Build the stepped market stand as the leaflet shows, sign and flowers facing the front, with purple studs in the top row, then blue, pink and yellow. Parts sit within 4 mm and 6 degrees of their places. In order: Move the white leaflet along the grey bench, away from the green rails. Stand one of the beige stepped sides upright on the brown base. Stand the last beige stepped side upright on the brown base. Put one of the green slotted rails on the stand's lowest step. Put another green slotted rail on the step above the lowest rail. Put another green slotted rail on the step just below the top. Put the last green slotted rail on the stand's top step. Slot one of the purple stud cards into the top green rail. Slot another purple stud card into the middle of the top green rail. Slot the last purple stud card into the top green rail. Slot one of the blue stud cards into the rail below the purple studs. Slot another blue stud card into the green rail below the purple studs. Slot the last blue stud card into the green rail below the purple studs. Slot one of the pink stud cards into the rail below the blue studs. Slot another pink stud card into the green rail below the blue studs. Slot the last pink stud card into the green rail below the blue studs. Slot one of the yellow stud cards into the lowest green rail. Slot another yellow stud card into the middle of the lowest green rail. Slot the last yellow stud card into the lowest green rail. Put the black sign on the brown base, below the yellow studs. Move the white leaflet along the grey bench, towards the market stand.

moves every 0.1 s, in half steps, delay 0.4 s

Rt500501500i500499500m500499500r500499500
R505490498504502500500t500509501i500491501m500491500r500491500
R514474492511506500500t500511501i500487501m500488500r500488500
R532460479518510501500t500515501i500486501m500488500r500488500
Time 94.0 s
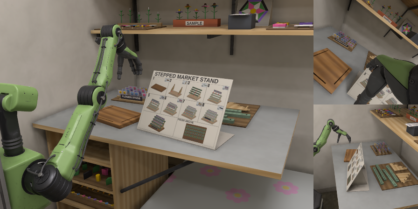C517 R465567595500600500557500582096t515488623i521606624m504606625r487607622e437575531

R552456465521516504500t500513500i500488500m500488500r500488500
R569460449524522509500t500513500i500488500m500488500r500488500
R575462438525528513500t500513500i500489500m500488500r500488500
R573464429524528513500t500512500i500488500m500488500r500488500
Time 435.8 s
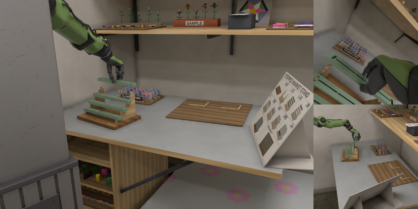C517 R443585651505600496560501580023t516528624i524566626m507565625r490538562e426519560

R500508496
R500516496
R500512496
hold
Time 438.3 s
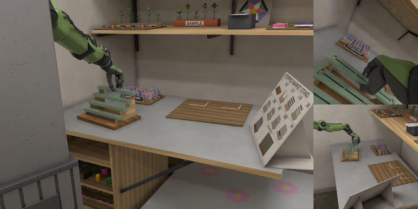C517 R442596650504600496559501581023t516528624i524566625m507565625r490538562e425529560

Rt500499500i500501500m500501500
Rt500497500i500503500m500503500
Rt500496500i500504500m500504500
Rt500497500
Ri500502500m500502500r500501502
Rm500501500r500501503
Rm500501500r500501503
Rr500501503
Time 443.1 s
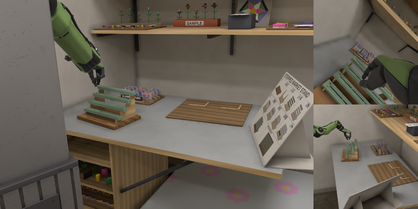C517 R420586640511599503545492589000t520537625i521557625m505531588r491533567e431540547

Rm500501497 B502500495
Rm500501497 B505500487
Rm500501497 B509500477
Rm500501497 B512500468
R501502502 B515499460
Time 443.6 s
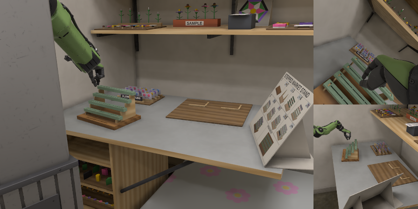C517 R420586640511599503545492589000t520537625i521557625m505532583r491533567e431540547

R503500500 B518499452
B521499445
R500500500500500500500 B524499439
B526498433
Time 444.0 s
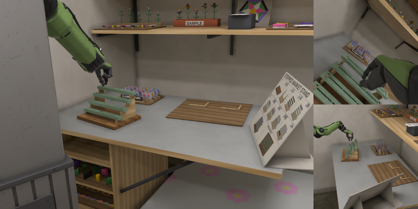C517 R433586641512599502552492585000t520537625i521557625m505534579r491533567e435540547

R500502500 B528498428
B529498425
B530498423
R501498498 B531498420
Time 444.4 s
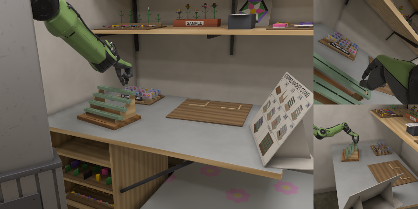C517 R461586639512599500566492575000t520537625i521557625m505534579r491533567e447540546

B531498420
B531497420
B530497421
B529498426
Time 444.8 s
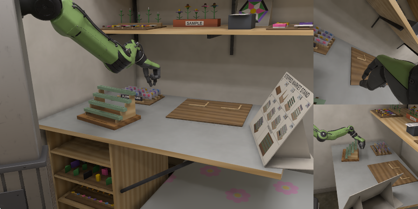C517 R498586628512599497582492557000t520537625i521557625m505534579r491533567e462540542

B527498431
B526498433
B524498438
R500500500 B521498446
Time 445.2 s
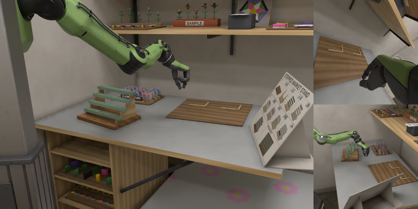C517 R532586608511599494593492535000t520537625i521557625m505534579r491533567e477540533

B518499454
B515499461
B512499469
R498498500 B508499477
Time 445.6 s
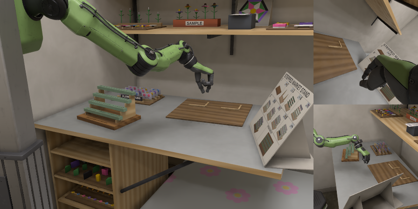C517 R556586587509599492598492516000t520537625i521557625m505534579r491533567e487540524

R498498500 B505499487
R496498500 B503499497
B508499512
B518500531
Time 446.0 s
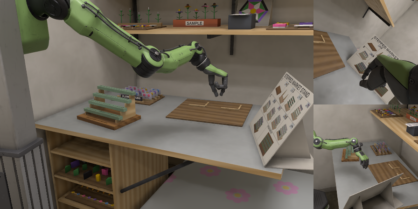C517 R567586573508599491600492505000t520537625i521557625m505534579r491533567e492540517

R500502508 B528500549
R500504514498498500500 B534501561
B536502564
B532501559
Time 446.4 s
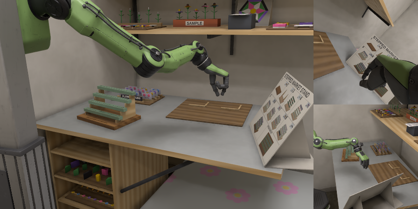C517 R567586577508599492600492506000t520537625i521557625m505534579r491533567e493540519

B523501543
B512500525
R501496492 B503500514
B500500517
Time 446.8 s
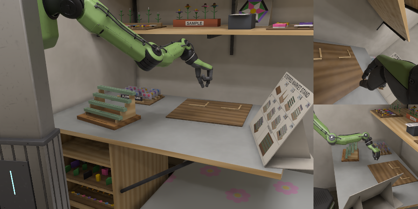C517 R555587622509599493597492523000t520537625i521557625m505534579r491533567e491540549

B500500531
B501500546
B502500558
R495500503 B502500565
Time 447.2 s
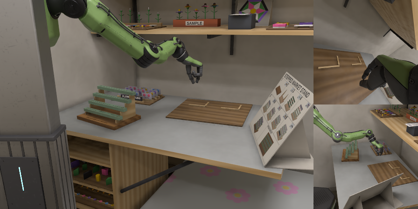C517 R547586638510599494595492530000t520537625i521557625m505534579r491533567e489540564

B501500569
B501500569
B502500564
B502500556
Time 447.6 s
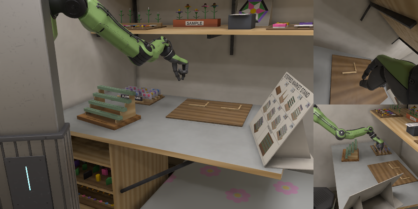C517 R527586661511599495589492544000t520537625i521557625m505534579r491533567e481540577

B501500545
B501500531
R502498497 B501500515
R505498496500502500500
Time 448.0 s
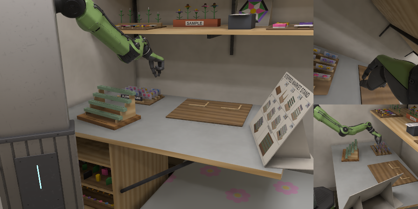C517 R495586687512599498579492561000t520537625i521557625m505534579r491533567e467540596

hold
hold
hold
hold
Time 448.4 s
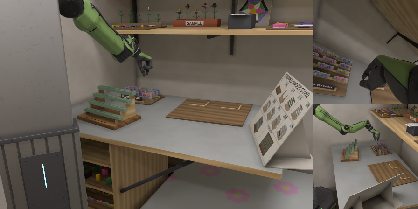C517 R481586695512599499574492567000t520537625i521557625m505534579r491533567e459540604

R494478501499504502500
R490456500498510503500
R477438498497520508500
R459426494494530515500
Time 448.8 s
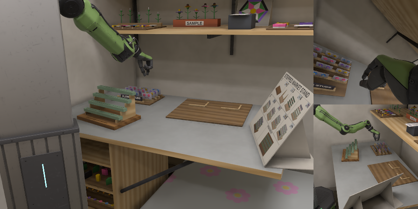C517 R482586695512599498574492567000t520537625i521557625m505534579r491533567e459540604

R443420490492536521500
R432420487489538524500
R430432490486532525500
R434450495486520522500
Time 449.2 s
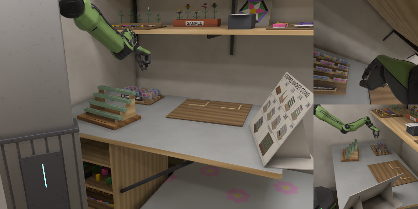C517 R478576694507600495581497558000t520537625i521557625m505534579r491533567e458538606

R446474505490508517500
R462494511492498511500
R478502509495496506500
hold
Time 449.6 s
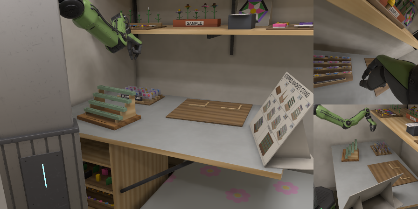C517 R463560692487598488592516536000t520537625i521557625m505534578r491533567e451531616

hold
hold
R500502500
R499508502e500508500
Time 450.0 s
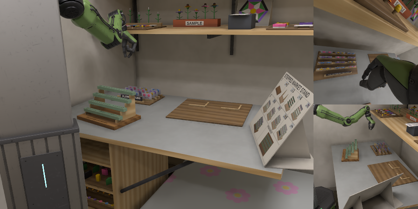C517 R456559693480597483591525534000t520537625i521557625m505534578r491533567e445527621

R500520500e500520500
R500530500e500530500
R500538500e500536500
R500546500e498540499
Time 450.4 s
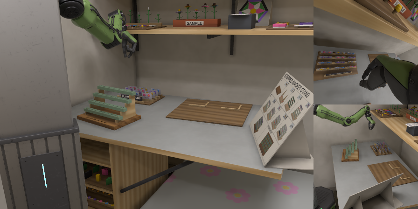C517 R456559693480597483591525534000t520537625i521557625m505534578r491533567e445527621

R500546500e498542499
R500542500e500542500
R500538500e500542500
R500542500e500542500
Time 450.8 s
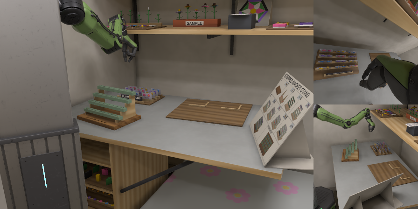C517 R456566693480597483591525535000t520537625i521557625m505534578r491533567e445533621

R498540499e500540500
R498538499e500538500
R500536500e500538500
R500538500e500540500
